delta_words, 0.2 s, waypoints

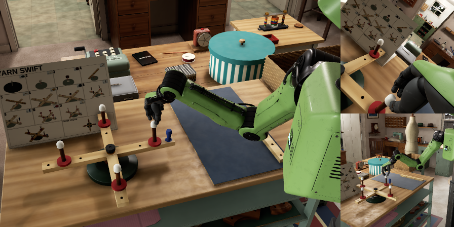R -50 769 986, 0 100 0, -47 0 88, 15, tips 15 32 124, 24 63 125, 7 61 125, -10 40 65. Base. Camera 947, 0 60 80, 100 -1 0

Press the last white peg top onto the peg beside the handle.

R up 7 tipaway 0 close 7t500504500i500496500m500495500r500500501 B500500500
